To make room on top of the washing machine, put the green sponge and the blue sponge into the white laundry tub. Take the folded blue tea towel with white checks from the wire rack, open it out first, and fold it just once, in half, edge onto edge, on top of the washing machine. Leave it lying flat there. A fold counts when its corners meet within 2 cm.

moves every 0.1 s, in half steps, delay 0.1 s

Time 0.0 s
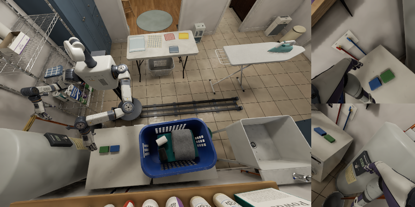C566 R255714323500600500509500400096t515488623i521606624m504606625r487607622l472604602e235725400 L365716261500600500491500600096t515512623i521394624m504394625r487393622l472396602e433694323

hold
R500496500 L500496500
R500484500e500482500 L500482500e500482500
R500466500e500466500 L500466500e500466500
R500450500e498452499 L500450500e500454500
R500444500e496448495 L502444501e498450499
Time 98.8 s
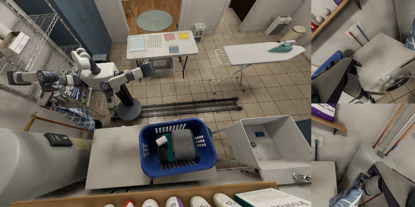C566 R325658309502596474442480421000t516536625i517552626m506545563r490543556l478542551e260636357 L399706330500600500492501600072t515512623i515394623m506456574r490460567l479461560e477645378

hold
hold
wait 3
R502500497501504498500 L497514489498498503500t500489501i499519502
R504500493499508497500e509488508 L495530476495496509500
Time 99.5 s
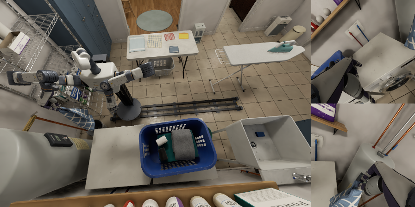C566 R325657309502596474441480422000t516536625i517552626m506545563r490543556l478542551e260636357 L399707329499600499492501600067t515509624i515399625m506456574r490460567l479461560e477645377

R505500487499512495500e515484511 L494550459494492515500t500487501i500515501
R507500483499516495500e520482509 L492564447491490520500t500488500i500512500
R509500480500520493500e526484499 L490574438489488523500t500488500i500512500
R510500476498524492500 L489578436486486524500t500488500i500511500
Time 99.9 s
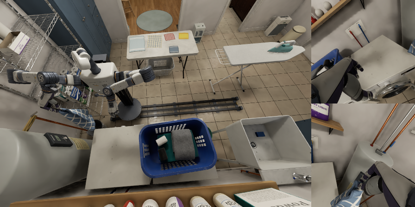C566 R326658306503596473432482429000t516536625i517552626m506545563r490543556l478542551e264633358 L397719319487599493485505599039t515492624i515420625m506456574r490460567l479461560e477650369

R511500474497528489500 L487582435486486524500t500489500i500505500
R513500470497530489500e539482497 L485584435485486526500t500490500i500505500
R515500467498534487500e546474504 L482580441486486529500t500501500i500503500
R516498468496536486500e549478499 L479576448485484530500t501498500i501509499m500500499r500499498l500500499
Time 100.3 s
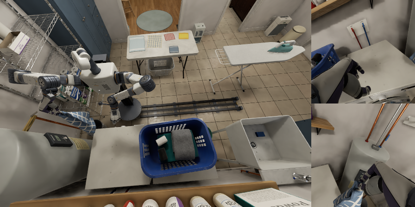C566 R329658300505595470417487445000t516536625i517552626m506545563r490543556l478542551e272629357 L393735306471594482474510596025t515482625i515427626m506456574r490460567l479461560e476663355

R516498468496536486500e551484493 L480562463483484529500t500499500i500501500m500500501r500500499l499500500
R516500465496536486500e555482497 L479550476483484529500t500494499i500504499m500500499r500500499l500500499e502586462
R514500464496536486500e554484495 L479534488483484529500t500496500i500498500m500500501r500500501l500500501e509594473
R515498467496536486500e552492486 L482526494485484530500t500497500i500502500m499500500r500499500l501500500e512598484
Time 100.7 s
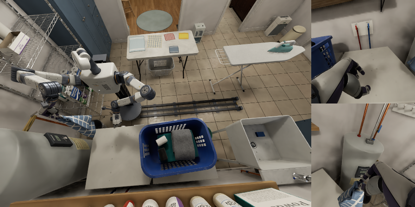C566 R332657292506594467405495469000t515536625i517552626m506545563r490543556l478542551e282626356 L388746299456584468461514591020t515479624i515431625m506456574r490460566l478461559e476680347

R516500468496538486500e551500476 L484522500485484530500i500498500m500500501r500500501e509598489
R516502465498538487500e554498483 L485520503485484530500i500498500e504596493
R514502464496536486500e559494490 L483518506483484529500e499596495
R516500465496536486500e556500487 L481516509483484529500e495596497
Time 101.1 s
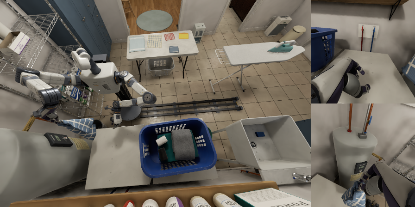C566 R335658285506593464400504495000t514536625i517552626m506545563r490543556l478542551e293625353 L384749299444569454448514584020t515478624i515429625m506456574r490460567l479461559e477699345

R516498468496536486500e551508476 L478512515486484529500e488596500
R515500467496536486500e548514470 L478510517486484529500e485596503
R514500469496532486500e545516475 L477512516485486530500e480596507
R513500470498530487500e547514483 L478512515483486529500e475596511
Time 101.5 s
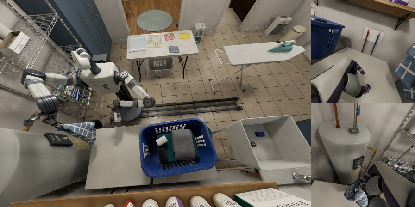C566 R338658278505592460403514519000t514536625i517552626m506545563r490543556l478542551e303628348 L379751302437551441437510577020t515478624i515429625m506456575r490460567l479461559e474719345

R510498476499526490500e547508491 L478510515483484529500e470594515
R509498480498522492500e545506494 L478510517486484529500e466592519
R509500484497518494500e539506497 L478510517486486529500e465588524
R508500486499514495500e534506497 L479510516488486525500e468580527
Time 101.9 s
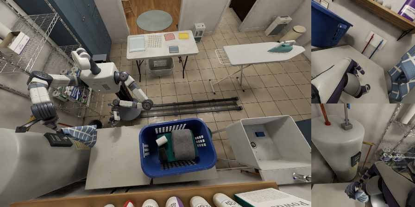C566 R340657274504591458408520535000t514537625i517552626m506545563r490543556l478542551e312629346 L375752305436531430427504569020t515478624i515429625m506456575r490460567l479461559e468737349

R504500489499512495500e525504496 L484508511489490519500e473562526
R502500492499508497500e517504498 L489506507493494512500e482542519
Re510502499 L494502503496498507500
hold
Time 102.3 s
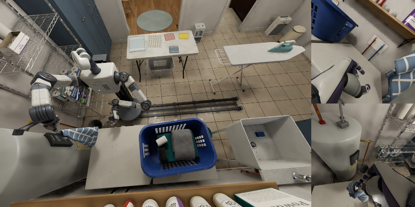C566 R341657272503591458411522540000t514537625i517552626m506545563r490543556l478542551e316630346 L372753306437521425424500565020t515478624i515429625m506456575r490460567l479461559e464747353

hold
hold
hold
hold
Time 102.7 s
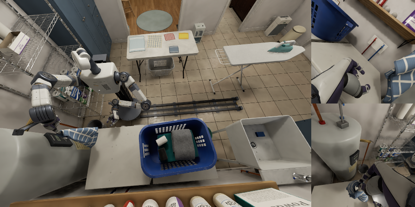C566 R341657272503591458411522540000t514537625i517552626m506545563r490543556l478542551e316630346 L372753306437521425424500565020t515478624i515429625m506456575r490460567l479461559e464747353

hold
hold
hold
hold
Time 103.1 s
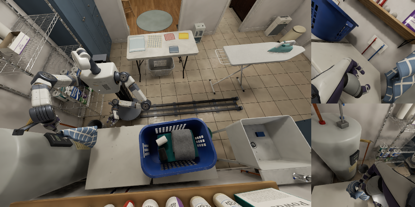C566 R341657272503591458411522540000t514537625i517552626m506545563r490543556l478542551e316630346 L372753306437521426424500565020t515478624i515429625m506456575r490460567l479461559e464747353

hold
hold
hold
hold
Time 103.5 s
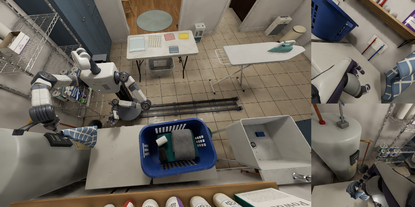C566 R341657272503591458411522540000t514537625i517552626m506545563r490543556l478542551e316630346 L372753306437521426424500565020t515478624i515429625m506456575r490460567l479461559e464747353

hold
hold
hold
hold
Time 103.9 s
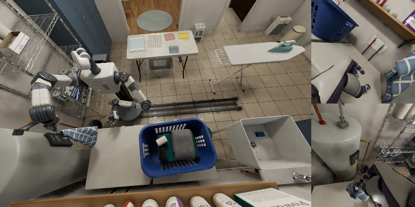C566 R341657272503591458411522540000t514537625i517552626m506545563r490543556l478542551e316630346 L372753306437521425424500565020t515478624i515429625m506456575r490460567l479461559e464747353

hold
hold
hold
hold
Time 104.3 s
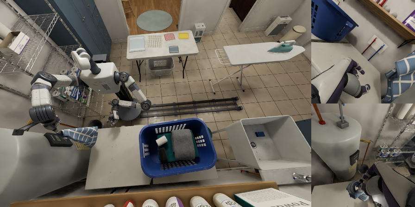C566 R341657272503591458411522540000t514537625i517552626m506545563r490543556l478542551e316630346 L372753306437521425424500565020t515478624i515429625m506456575r490460567l479461559e464747353

hold
hold
hold
hold
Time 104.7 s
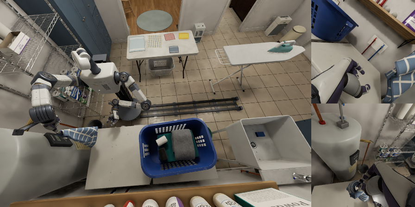C566 R341657272503591458411522540000t514537625i517552626m506545563r490543556l478542551e316630346 L372753306437521426424500565020t515478624i515429625m506456575r490460567l479461559e464747353

hold
hold
hold
hold
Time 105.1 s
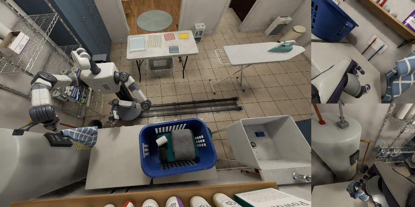C566 R341657272503591458411522540000t514537625i517552626m506545563r490543556l478542551e316630346 L372753306437521426424500565020t515478624i515429625m506456575r490460567l479461559e464747353

hold
hold
hold
hold
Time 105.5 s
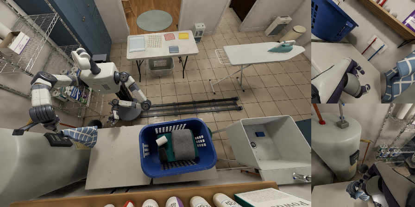C566 R341657272503591458411522540000t514537625i517552626m506545563r490543556l478542551e316630346 L372753306437521426424500565020t515478624i515429625m506456575r490460567l479461559e464747353

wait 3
L489502491496494502500e481522505
L477502480491490507500e461546512
L461502468485484510500e435566515
L451502457480480511500e414574517
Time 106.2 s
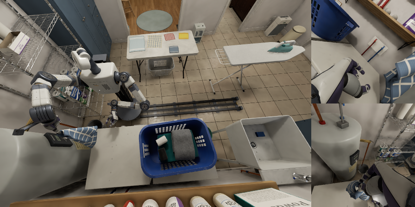C566 R341657272503591458411522540000t514537625i517552626m506545563r490543556l478542551e316630346 L368753302441514421420500560020t515478624i515429625m506456575r490460567l479461559e457754355

L443504451479476513500e396574520
L444506449479476513500r500500499e389566523
L449502452481478512500e400550520
L458500457485484510500e417532511
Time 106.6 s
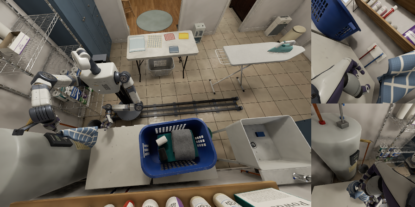C566 R341657272503591458411522540000t514537625i517552626m506545563r490543556l478542551e316630346 L358753292454497411411501546020t515478624i515429625m506456575r490460566l479461559e436768359

L469494458e440516504
L474492457
L482484459500498500500
L485476466
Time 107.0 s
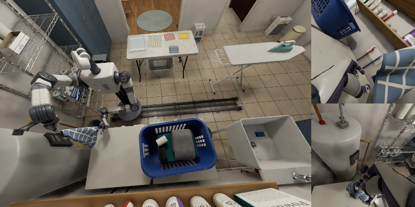C566 R341657272503591458411522540000t514537625i517552626m506545563r490543556l478542551e316630346 L353752284457493410410500543020t515478624i515429625m506456575r490460566l479461559e427769359

L490470478500500500500
L494466490
L498466496
L498470499
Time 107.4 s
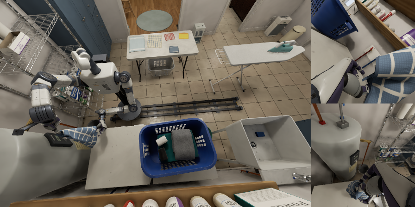C566 R341657272503591458411522540000t514537625i517552626m506545563r490543556l478542551e316630346 L351745280458493410409500542020t515478624i515429625m506456575r490460566l479461559e423767355

L501482498
L500492500
hold
hold
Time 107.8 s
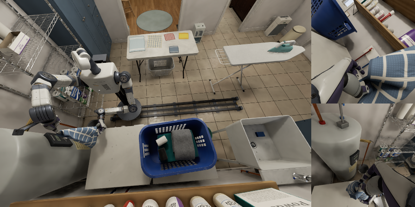C566 R341657272503591458411522540000t514537625i517552626m506545563r490543556l478542551e316630346 L351742280458493410409500542020t515478624i515429625m506456575r490460566l479461559e423767355

hold
hold
hold
hold
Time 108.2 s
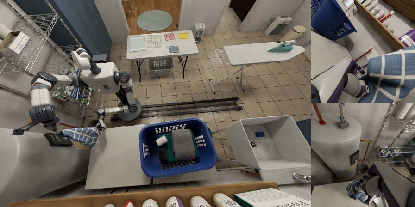C566 R341657272503591458411522540000t514537625i517552626m506545563r490543556l478542551e316630346 L351742280458493410409500542020t515478624i515429625m506456575r490460566l479461559e423767355

hold
hold
hold
hold
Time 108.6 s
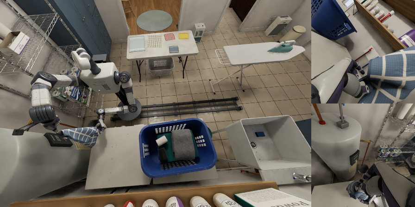C566 R341657272503591458411522540000t514537625i517552626m506545563r490543556l478542551e316630346 L351742280458493410409500542020t515478624i515429625m506456575r490460566l479461559e423767355

hold
hold
hold
hold
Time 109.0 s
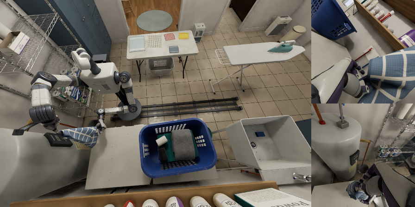C566 R341657272503591458411522540000t514537625i517552626m506545563r490543556l478542551e316630346 L351742280458493410409500542020t515478624i515429625m506456575r490460566l479461559e423767355

hold
Lt500495500i500503500
hold
Lt500495500i500504500
Lt500496500i500504500
Lt500496500
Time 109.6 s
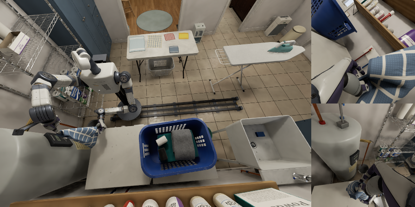C566 R341657272503591458411522540000t514537625i517552626m506545563r490543556l478542551e316630346 L351742280458493410409500542013t515472624i516432625m506456575r490460566l479461559e423767355

Lt500496500i500504500
Lt500496500i500504500
Lt500496500i500504500
Lt500496500i500504500
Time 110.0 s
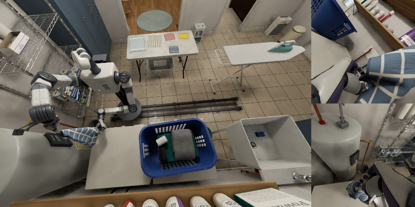C566 R341657272503591458411522540000t514537625i517552626m506545563r490543556l478542551e316630346 L351742280458493410409500542006t515468624i516437625m506456575r490460566l479461559e423767355

Lt500496500i500504500
Lt500496500i500504500
Lt500496500i501504500
Lt500495500i501504500
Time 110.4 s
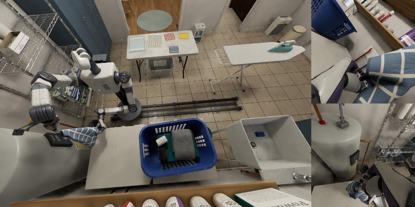C566 R341657272503591458411522540000t514537625i517552626m506545563r490543556l478542551e316630346 L351742280458493410409500542000t515463624i516442625m506456575r490460566l479461559e423767355

Lt500495500i501504500
Lt499495500i500505500
Lt499493500i500506500
Li501507499
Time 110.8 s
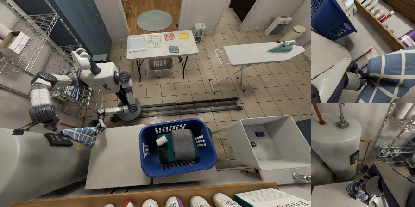C566 R341657272503591458411522540000t514537625i517552626m506545563r490543556l478542551e316630346 L351742280458493410409500542000t515460625i516443626m506456575r490460566l479461559e423767355

Li501509498
Lt501483495i502514496m500500499
Lt502472490i504524490m500500497r500500497l500500498
Lt504463484i507533484
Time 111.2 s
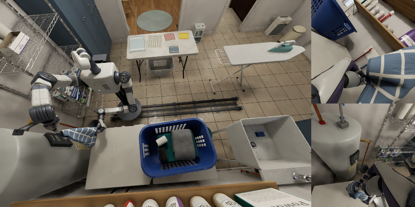C566 R341657272503591458411522540000t514537625i517552626m506545563r490543556l478542551e316630346 L351742280458493410409500542000t515460626i516445627m506456574r490460566l479461559e423767355

Lm500500497r500500497l501500497
Lm500500497r500500497
Lm500500497r500500497l501499498
Lm500500497r500500497l500500498
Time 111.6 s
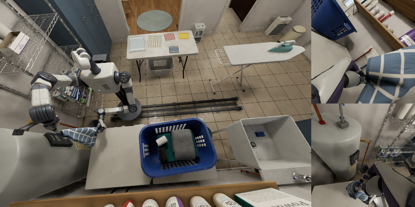C566 R341657272503591458411522540000t514537625i517552626m506545563r490543556l478542551e316630346 L351742280458493410409500542000t515459626i516445627m506456570r490460562l479461556e423767355

Lm500500497r500500497l500500498
Lm500500497l500500498
Lm500500497r500499498l500499498
Lm500500497
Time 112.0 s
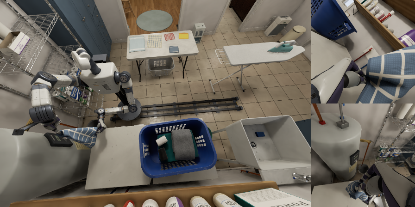C566 R341657272503591458411522540000t514537625i517552626m506545563r490543556l478542551e316630346 L351742280458493410409500542000t515459626i516445627m506456566r490460559l479460553e423767355

Lm500500497r500499498l500499499
R501500498500498500500 L505498499501500498500m500499498r499499499l500499499
R501500498500492504500 L511494497503502495500
R499500497499486506500e487498499 L518488497503504490500r500498499l500499499e527488490
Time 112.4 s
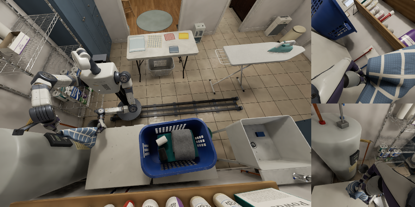C566 R341657272504591458411522539000t514537625i517552626m506545563r490543556l478542551e316630346 L351742280458494410409501542000t515459626i516445627m506455563r490459557l478459552e424767355

R502500497498480511500 L525486496504504489500m500500499e534486490
R500502496497474512500 L533482496506504485500e542484492
R501502494496468514500 L537478496507504483500e546484492
R500500496497466517500 L541474496508506482500e552480491
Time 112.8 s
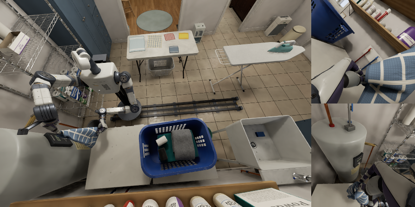C566 R341658271503590457404515524000t514537625i517552626m506545563r490543556l478542551e313628347 L357739279455501411411507545000t515459626i516445627m506455563r490457556l478458551e432764353

R501500494497466517500e469498501 L544474496509506480500e553478492
R502502492497464517500 L546474492509506477500e555474493
R502504489497464517500 L546474490508506479500e553470492
R500502488497464517500e471494506 L546474490509506480500e553468492
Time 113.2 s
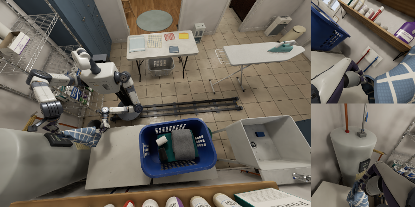C566 R341658269503590456400503499000t514536625i517552626m506545563r490543556l478542551e308627348 L365734278452513413415517550000t515459626i516445627m506455563r490457556l478458551e443758351

R501502491497464517500e462504494 L547472491509506480500e553466492
R502504489497464517500e462506494 L548472489509506480500e552464494
R502506485496464519500e467502497 L548472486509506477500e554460495
R503508483496464519500e466506491 L549472484508506479500e553456496
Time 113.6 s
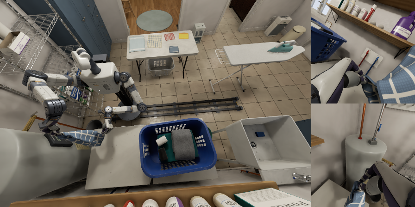C566 R342659267504589455404491474000t515536625i517552626m506545563r490543556l478542551e301628348 L375729276451526417420525555000t515459626i516445627m506455563r490457556l478458551e454751350

R503508483496464519500e461512487 L550472483509506480500
R501508482497464517500 L551470481509506480500
R500508479497464517500 L551470481510506478500
R502510480496464519500 L552470479509506477500
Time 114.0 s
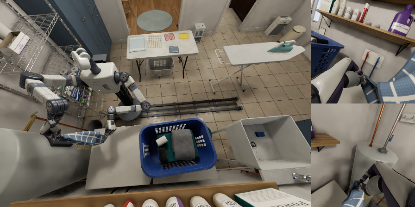C566 R342660263504589454415478451000t515536625i517552626m506545563r490543556l478542551e294630346 L385724272452538421427533560000t515459626i516445627m506455563r490457556l478458551e465741350

R503512479496466519500 L550472478508506479500
R502514476496466519500 L548472477509506480500e543448506
R502516473497464517500 L547470474509506480500e539444504
R502516473497464517500 L545470471509506480500
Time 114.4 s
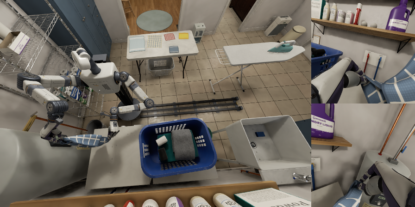C566 R343663258503588453433467433000t516536625i517552626m506545563r490543556l478542551e288632345 L395719268456550426435539565000t515459626i516445627m506455563r490457556l478458551e473731351

R502518473496464519500 L543472470509506480500
R503520472496464519500e475512495 L542472469508506479500
R504522470496466519500 L540470468508506479500
R503522467496466519500 L538470467510506478500
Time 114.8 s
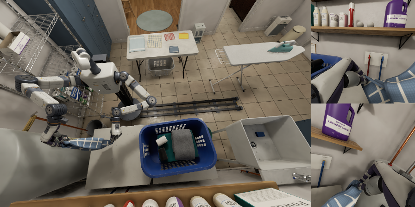C566 R343667253504588452457458420000t516536625i517552626m506545563r490543556l478542551e283634343 L404713261461560431444544570000t515459626i516445627m506455563r490457556l478458551e478722351

R503526467496464519500 L535470465509506480500
R502528464496464519500 L534474462509506480500
R503530463496464519500 L533474459508506479500
R504530461496466519500e484524484 L531476458508506479500e498460487
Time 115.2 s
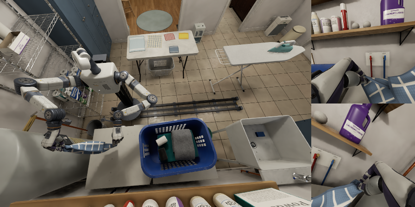C566 R344671247504587451481453414000t517536625i517552626m506545563r490543556l478542551e279638341 L411709255466569436453546575000t515459626i516445627m506455563r490457556l478458551e479716350

R504534461496466519500e487524483 L529480459508506479500
R503536460496466519500e487526479 L527484458509506480500
R502538457496464519500e488530477 L526488455509504480500
R503542455496464519500 L521490452508506479500
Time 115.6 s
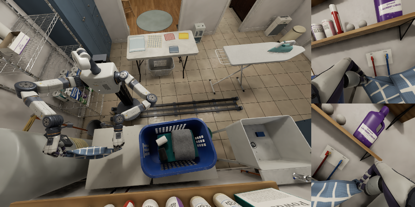C566 R345679237504586450512450414000t517536625i517552626m506545563r490543556l478542551e275645335 L418704246475578443464548580000t515459626i516445627m506455563r490457556l478458551e478707346

R503546455495466520500e495542469 L519494451508506479500
R506546455495466520500e493550464 L520498449508506479500
R507548453498466520500e501550463 L519500448509506480500
R503550451498466520500e510544467 L519504448510506478500
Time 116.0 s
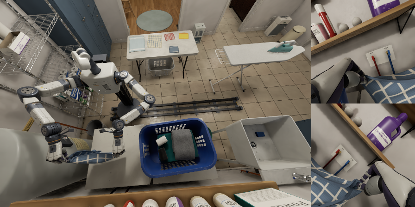C566 R345687229504586449536451421000t517536625i517552626m506545563r490543556l478542551e275651331 L422704237484584447474548584000t515459626i516445627m506455563r490457556l478458551e475704343

R504552449495466520500 L517506447508506479500
R505550452495466520500 L516506449508504479500
R506548455496468519500 L513506450507504481500
R504542461495472516500 L511506458507504483500
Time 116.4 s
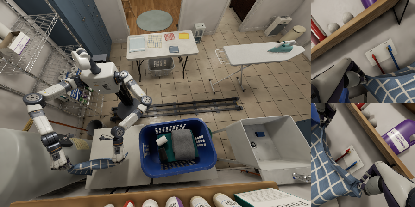C566 R347699218504586448563458435000t518536625i517551626m506545563r490543556l478542551e278665322 L426705225496589454485545588000t515459626i516445627m506455563r490457556l478458551e466699335

R501536466496476514500 L511504465505504487500
R501526475497482512500 L508502475503504490500
R502516485498488508500 L505502484501502494500
R503508495498492503500 L502500492500500496500
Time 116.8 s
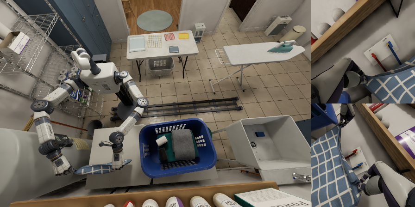C566 R347706211504585448575463446000t518537625i517551626m506545563r490543556l478542551e281676317 L428706219503591458492542590000t515459626i516445627m506455563r490457556l478458551e461697332

R501502498
hold
hold
hold
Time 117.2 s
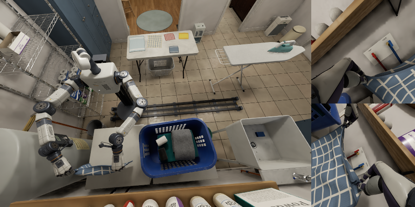C566 R347706211505585447577463448000t518537625i517551626m506545563r490543556l478542551e281677316 L428706218504591458492542590000t515459626i516445627m506455563r490457556l478458551e460697332

hold
hold
hold
hold
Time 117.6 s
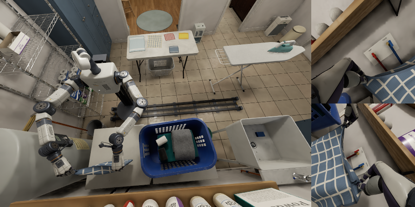C566 R347706211505585447577463448000t518537625i517551626m506545563r490543556l478542551e281677316 L428706218504591458492542590000t515459626i516445627m506455563r490457556l478458551e460697332

hold
hold
hold
hold
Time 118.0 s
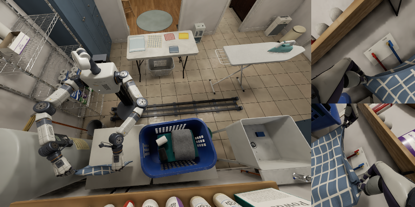C566 R347706211505585447577463448000t518537625i517551626m506545563r490543556l478542551e281677316 L428706218504591458492542590000t515459626i516445627m506455563r490457556l478458551e460697332

hold
hold
hold
hold
